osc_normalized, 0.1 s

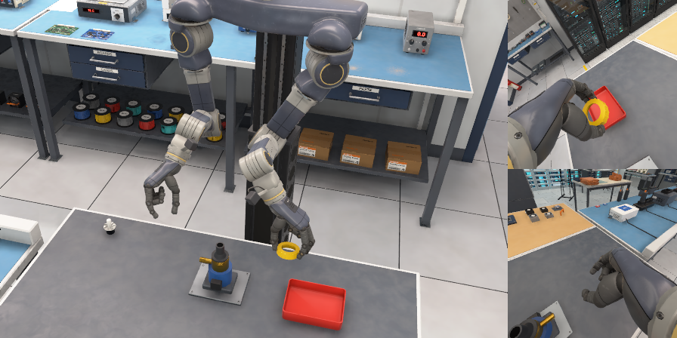R 491 -81 217, 38 37 -85, 71 -71 0, 21, tips 15 22 124, 15 72 125, 6 43 74, -10 40 66, -21 39 60. L 461 267 197, 20 3 -98, 7 -100 -1, 50, tips 15 -13 125, 24 -78 125, 6 -77 125, -10 -43 56, -22 -42 51. Base. Camera 1399 536 1167, -75 -30 -60, -40 92 4

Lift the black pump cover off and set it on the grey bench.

[-0.006, 0.139, -0.021, -0.001, 0.000, 0.071, 0.56, 0.000, 0.000, 0.000, 0.000, 0.000, 0.000, 0.000, 0.000, 0.000, 0.000, 0.000, 0.000, 0.000, 0.000, 0.000, -0.019, 0.155, -0.002, 0.036, -0.050, -0.105, 0.27, 0.000, 0.000, 0.000, 0.000, 0.000, 0.000, 0.000, 0.000, 0.000, 0.000, 0.000, 0.000, 0.000, 0.000, 0.000, 0.000, 0.000, 0.000]
